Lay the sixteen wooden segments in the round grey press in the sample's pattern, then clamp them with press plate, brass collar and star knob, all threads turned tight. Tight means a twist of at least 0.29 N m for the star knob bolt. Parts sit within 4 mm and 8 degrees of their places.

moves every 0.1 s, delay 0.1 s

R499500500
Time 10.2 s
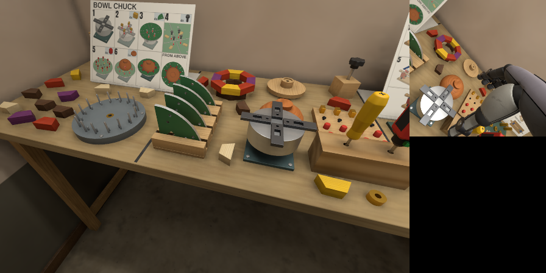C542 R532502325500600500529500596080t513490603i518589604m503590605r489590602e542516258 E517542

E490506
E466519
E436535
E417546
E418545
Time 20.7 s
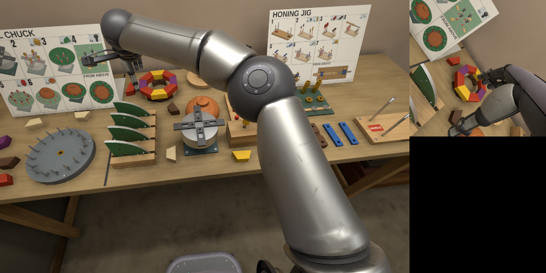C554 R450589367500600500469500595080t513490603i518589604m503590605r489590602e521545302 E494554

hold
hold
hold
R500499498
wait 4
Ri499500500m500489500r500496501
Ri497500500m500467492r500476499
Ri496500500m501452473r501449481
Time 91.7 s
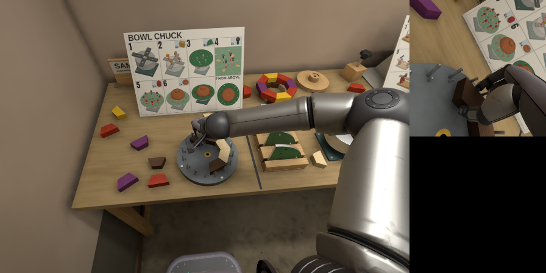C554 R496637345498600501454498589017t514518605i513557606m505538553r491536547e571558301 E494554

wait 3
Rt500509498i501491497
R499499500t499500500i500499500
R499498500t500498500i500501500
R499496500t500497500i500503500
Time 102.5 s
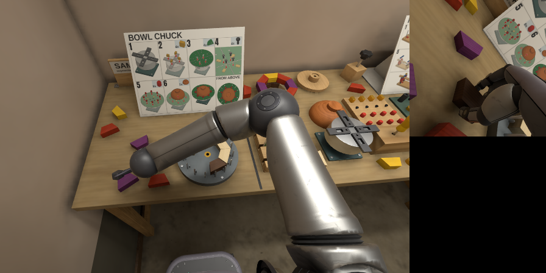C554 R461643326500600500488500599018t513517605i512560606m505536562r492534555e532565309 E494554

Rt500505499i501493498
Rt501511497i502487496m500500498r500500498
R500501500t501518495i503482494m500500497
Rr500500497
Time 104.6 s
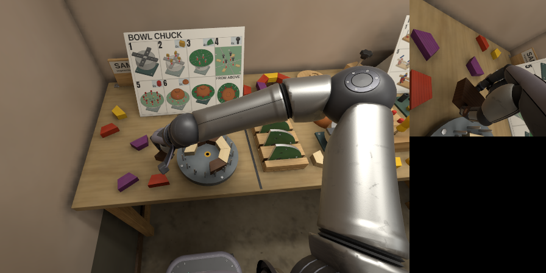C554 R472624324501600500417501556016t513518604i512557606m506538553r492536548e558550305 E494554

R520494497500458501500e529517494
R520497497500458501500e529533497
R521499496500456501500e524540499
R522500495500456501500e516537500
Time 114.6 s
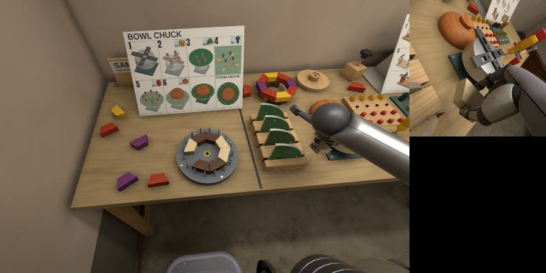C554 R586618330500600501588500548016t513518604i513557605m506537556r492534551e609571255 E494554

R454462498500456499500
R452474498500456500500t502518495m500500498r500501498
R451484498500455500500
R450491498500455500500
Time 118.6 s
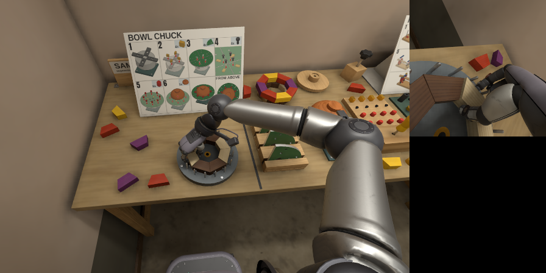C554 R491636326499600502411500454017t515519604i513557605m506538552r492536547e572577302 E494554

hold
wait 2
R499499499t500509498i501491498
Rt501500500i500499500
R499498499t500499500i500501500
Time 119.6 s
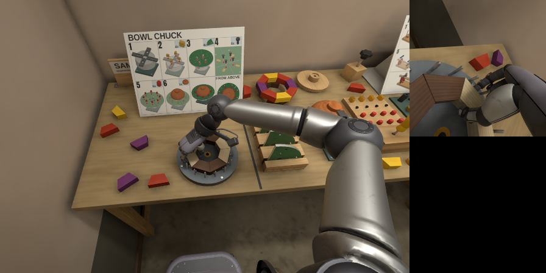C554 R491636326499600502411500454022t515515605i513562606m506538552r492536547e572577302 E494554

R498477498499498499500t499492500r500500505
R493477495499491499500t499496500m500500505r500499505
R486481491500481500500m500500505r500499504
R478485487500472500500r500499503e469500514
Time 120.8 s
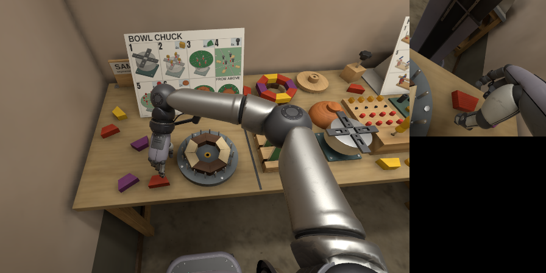C554 R472628315500600500482500402036t513506605i513573606m506537562r492534555e542576310 E494554

R480517487500472499500e458512495
R485514491500480499500e471509494
R491510493501486500500
R495507496
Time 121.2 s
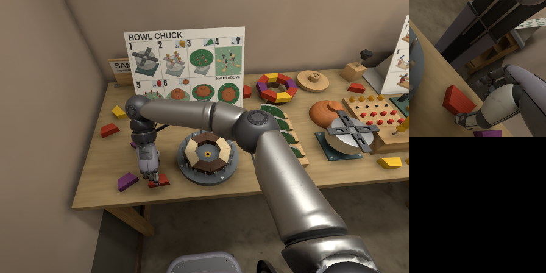C554 R465633311500600500514499401036t513506605i513573606m506537562r492534555e528578309 E494554

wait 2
R500499499500500500500
R500499499
R500500499t500504500i500497500
R500507500
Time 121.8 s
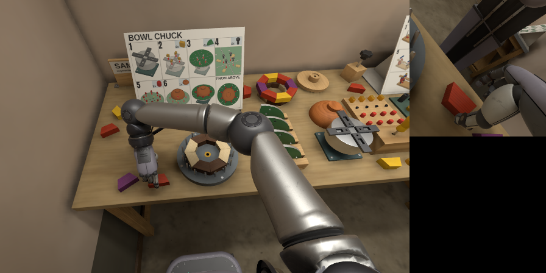C554 R464635310500600500519500402036t513506605i513573606m506537562r492534555e525579308 E494554

R501515500t500504500i500497500
R500520500t499504500i499496500
R500520499t499504500i499496500
R500514499t500504500i500496500
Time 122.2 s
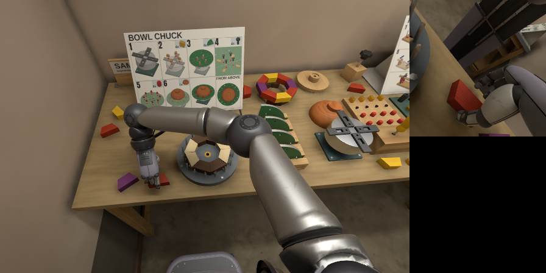C554 R465640310500600500518500402029t513511605i513568606m506537562r492534555e524580308 E494554

R500508499t500504500i500495500
Rt500504500i500495500
Rt500504500i500494500
Rt500504500i500494500
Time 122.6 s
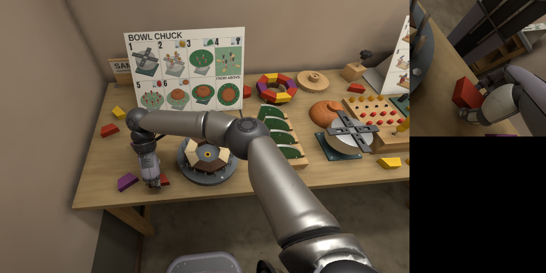C554 R465643310500600500518500402021t513516605i512563606m506537562r492534555e524582307 E494554

Rt500504500i500493500
Rt500500499i500498500
Rt500507499i501492498r500500499
R500493499t501514497i502486496m500500497r500500497
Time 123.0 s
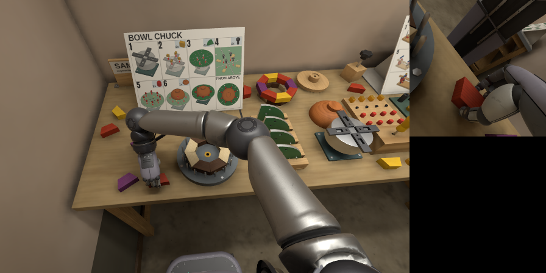C554 R465643310500600500518500402018t513517605i512559606m506537562r492534555e524582307 E494554

R500485500500501500500t502519495i503483494
R503478503500510500500
R506476507500520500500t501519495i502483495m500500497r500500498e525492505
R511474512500531500500r500500498e537492506
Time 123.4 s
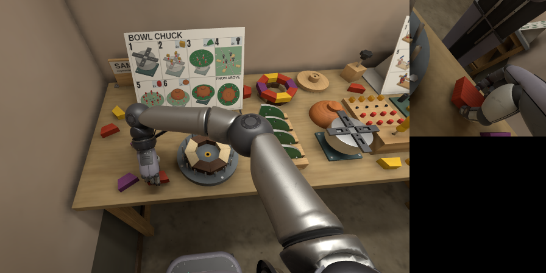C554 R465638311500600500513500401016t513519604i513558605m506537559r492534553e525580308 E494554

R513473516500538500500m500500497r500500498e543492505
R515472518499542500500
R515473518499543500500m500500498r500500498
R515474518500543500500
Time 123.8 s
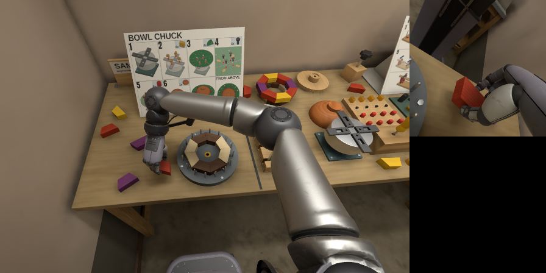C554 R469629316501600500469500405016t512519604i512558605m506537556r492534550e538577310 E494554

R515477518500543500500m500500498r500501498
R516483519500543500500e545489493
R516490519500543501500e542492491
R517495520500543500500m500501498r500501499e540494489
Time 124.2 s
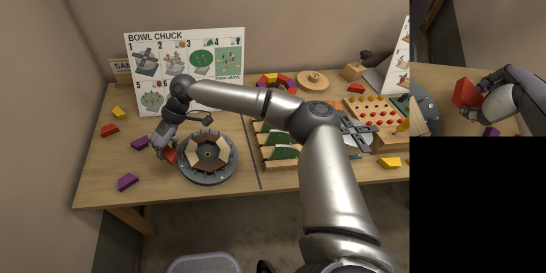C554 R475622323501600500427500432016t512519604i512558605m506537554r492535548e553572309 E494554

R517497520500543500500
R517498520500543500500
R516498520500543500500
R516498520500543500500
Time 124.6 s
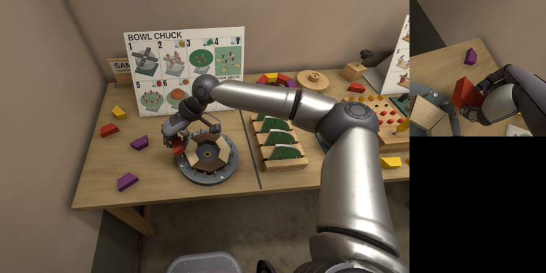C554 R481621330501600500403500477016t512519604i512558605m506538552r492536547e566569305 E494554

R516499520500543500500e520481488
R516500520500543501500e516481489
R515501520500543501500e511481491
R514501517500538501500e505484494
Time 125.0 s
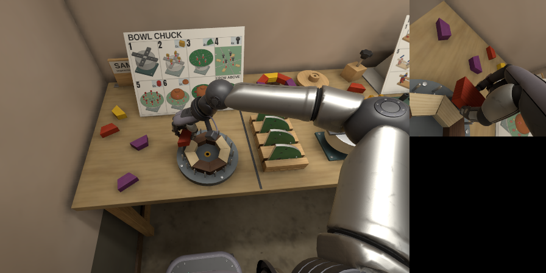C554 R486621338500600499404500527016t512519604i512558605m506538552r492536547e573562301 E494554

R511502514500532500500
R508504510500523500500
R505504507500516500500
R502503503500509500500
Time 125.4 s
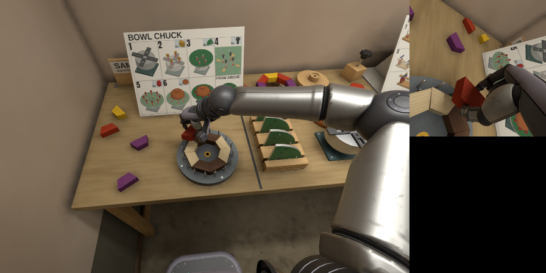C554 R490622343499600499419500559016t512519604i512558605m506538552r492536547e575557299 E494554

hold
hold
hold
hold
R499506499
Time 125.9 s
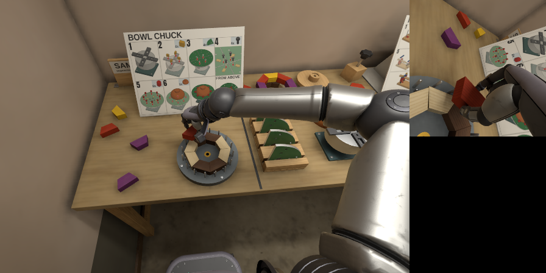C554 R491623343499600499423500564016t512519604i512558605m506538552r492536547e575557299 E494554

R498512499501499499500
R499516499
R499515499
R499513499500500500500
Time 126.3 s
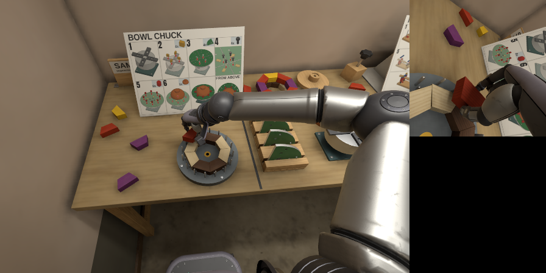C554 R491627343500600500422500563016t512519604i512558605m506538552r492536547e574558300 E494554

R498511499
R498507499
R498505500
hold
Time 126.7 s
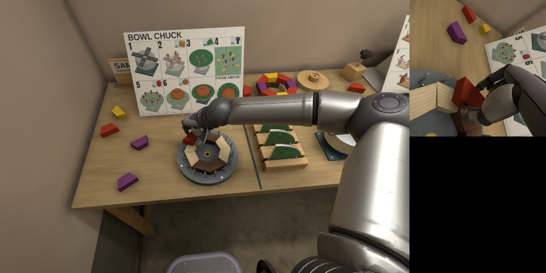C554 R490630343500600500422500563016t512519604i512558605m506538552r492536547e573560301 E494554

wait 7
Rt501509498i502491498
R499499500t500499500i500499500
R499498499t500499500i500501500
R499496499t500498500i500503500
R499490499t500497500i500504500
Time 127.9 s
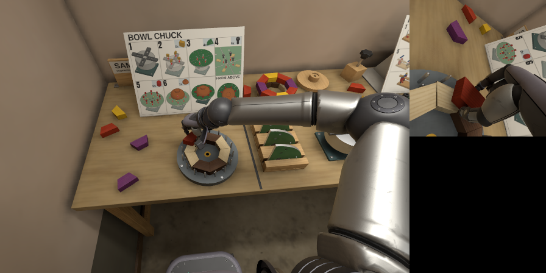C554 R490631343500600500422500563019t513517604i512559606m506538552r492536547e573560301 E494554

R499484499t500492500i500509500m500499502r500499502
R499478499i500509500m500499505r500499504
R499476499t500495500r500499505
R498482499m499500505r500499505
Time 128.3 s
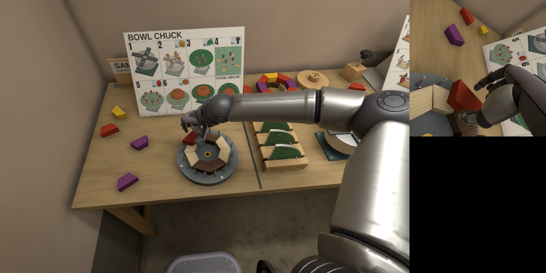C554 R490626343500600500422500563029t512511604i512567606m506537554r492535549e573558300 E494554

R498490499m499500505r500499504e502500499
Rm500500505e501502500
Rm500500503
Rr500500501
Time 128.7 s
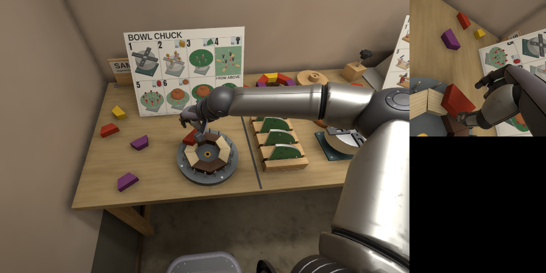C554 R490622343500600500422500563032t512509604i512570606m505537561r492534555e574556300 E494554

R499499499
B502499506
B504496516
B508493528
B511490539
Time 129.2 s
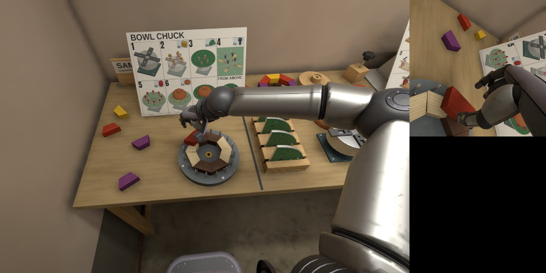C554 R490622343500600500422500563032t512509604i512570606m505537562r492534556e574556300 E494554

B515487550
B517485559
B520483567
B522482574
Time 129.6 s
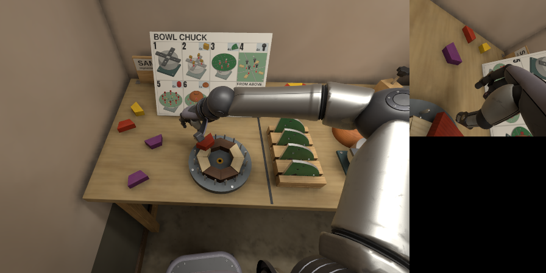C554 R490622343500600500422500563032t512509604i512570606m505537562r492534556e574556300 E494554

B523481579
B524481581
B525480582
B525480582
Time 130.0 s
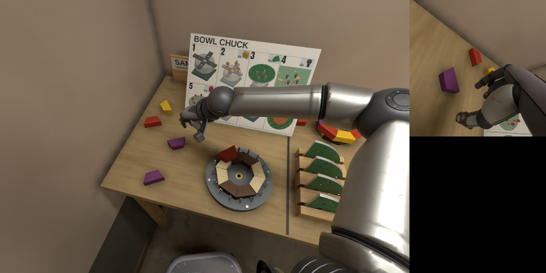C554 R490622343500600500422500563032t512509604i512570606m505537562r492534556e574556300 E494554

B523481580
B522482576
B520483570
B518485562
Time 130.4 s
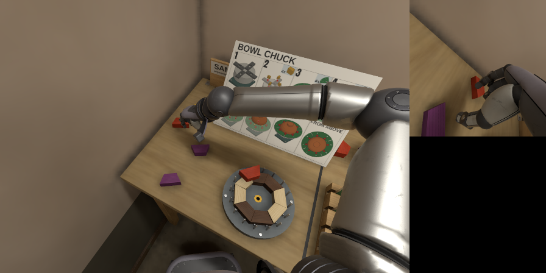C555 R490622343500600500422500563032t512509604i512570606m505537562r492534556e574556299 E494554

B516487553
B513489543
B509492532
B505495521
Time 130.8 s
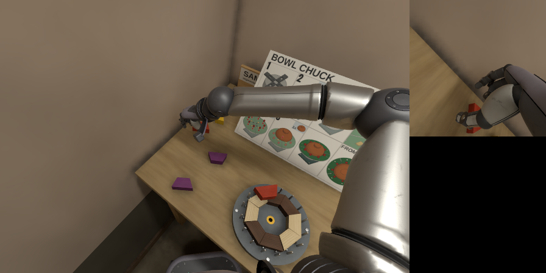C555 R490622343500600500422500563032t512509604i512570606m505537562r492534556e574556299 E494554

hold
hold
hold
hold
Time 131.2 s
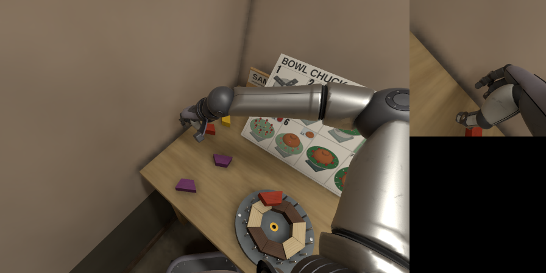C554 R490622343500600500422500563032t512509604i512570606m505537562r492534556e574556300 E494554

hold
R511499512499492499500
R524499524499484498500
R538503539499476497500
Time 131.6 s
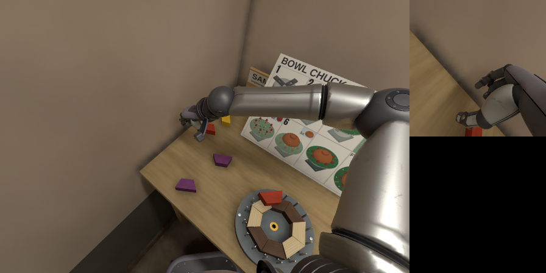C554 R491622344500600500421501562032t512509604i512570606m505537562r492534556e574556300 E494554

R545509546499472497500e504533503
R549517550499469497500e492538510
R549521551499468497500e479538515
R544522544499470497500
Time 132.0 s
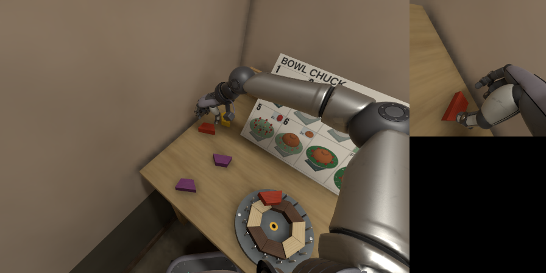C554 R505624359504600498407505536032t512509604i512570606m505537562r492534556e575566300 E494554

R536520536500475497500
R525517525501482497500
R516514516501488497500
R508509508501494497500
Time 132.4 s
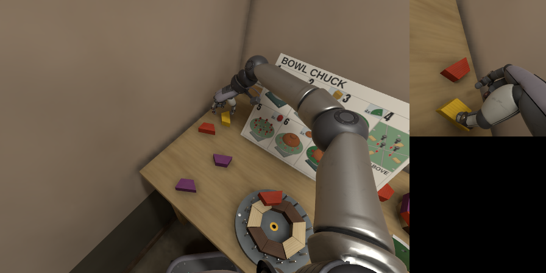C555 R519632372507600499400507505032t512509604i512570606m505537562r492534556e564575306 E494554

R504504503
hold
hold
hold
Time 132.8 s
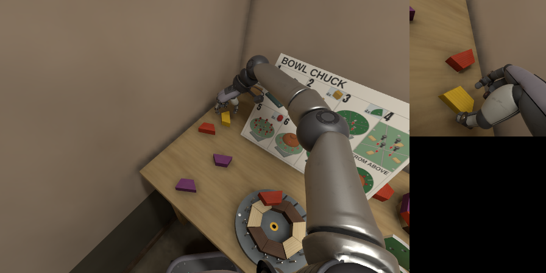C554 R521634374510600500400510500032t512509604i512570606m505537562r492534556e559576307 E494554

hold
hold
R499498499
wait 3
R499503500
R499508500
